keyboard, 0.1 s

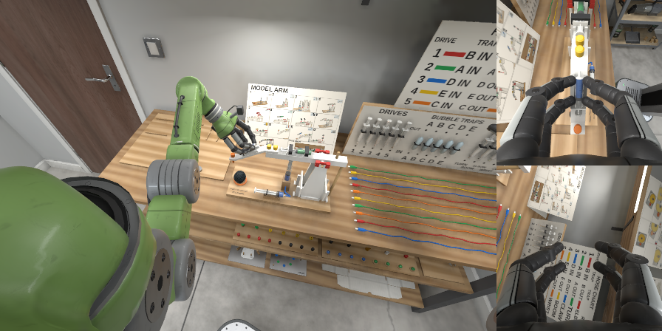R 536 272 385, -26 34 90, -22 -93 29, 46, tips 18 -31 146, 18 31 146, -18 31 146, -18 -31 146. L 1 537 561, 67 73 -14, -19 -1 -98, 8, tips 18 12 147, 18 -12 146, -18 -13 146, -18 12 146. Base. Head 29 49. Camera 766, 0 75 66, 100 0 0

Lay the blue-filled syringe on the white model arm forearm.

L> f1 x8
